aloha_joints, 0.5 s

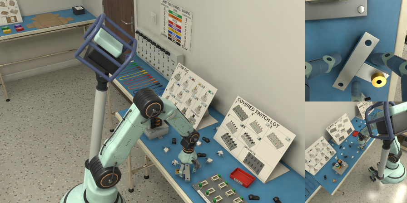R joints -22 18 117 -6 35 -145, 368 156 33, -1 1 -100, -99 16 1, 56, tips 0 -35 147, 31 18 146, -31 18 147. Torso joints 189. Base. Camera 88 -1042 1284, 7 83 -55, 100 -9 -1
[-0.375, 0.314, 2.049, -0.099, 0.617, -2.531, 0.39, 0.000, -0.035, 0.147, 0.031, 0.018, 0.146, -0.031, 0.018, 0.147, 0.189, 0.000, 0.000, 0.000]

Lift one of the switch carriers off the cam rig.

[-0.380, 0.257, 2.033, -0.091, 0.690, -2.538, 0.39, 0.000, -0.035, 0.147, 0.031, 0.018, 0.146, -0.031, 0.018, 0.147, 0.189, 0.000, 0.000, 0.000]
